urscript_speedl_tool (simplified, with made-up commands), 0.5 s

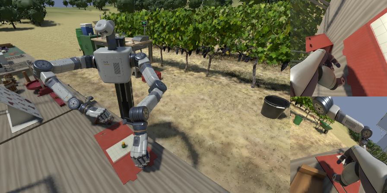R -256 563 618, 48 87 -13, 84 -50 -22, 17, tips 15 24 124, 15 69 125, 7 44 74, -10 40 66, -21 39 60. L -27 571 348, 40 91 -14, 45 -6 89, 17, tips 15 -24 124, 15 -69 125, 6 -43 74, -10 -40 66, -22 -39 60. Base. Camera 612, -3 53 85, 100 5 0

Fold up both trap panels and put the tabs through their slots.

right: speedl(in_tool([-0.004, -0.009, 0.028, -0.01, -0.01, 0.01]), a=5)
right: rq_move(209)
right: set_thumb([0.000, 0.000, 0.000])
right: set_index([0.000, 0.000, 0.000])
right: set_middle([0.000, 0.000, 0.000])
right: set_ring([0.000, 0.000, 0.000])
right: set_little([0.000, 0.000, 0.000])
left: speedl(in_tool([0.019, 0.000, 0.024, 0.00, 0.01, 0.02]), a=5)
left: rq_move(209)
left: set_thumb([0.000, 0.000, 0.000])
left: set_index([0.000, 0.000, 0.000])
left: set_middle([0.000, 0.000, 0.000])
left: set_ring([0.000, 0.000, 0.000])
left: set_little([0.000, 0.000, 0.000])
set_base([0.000, 0.000, 0.000])
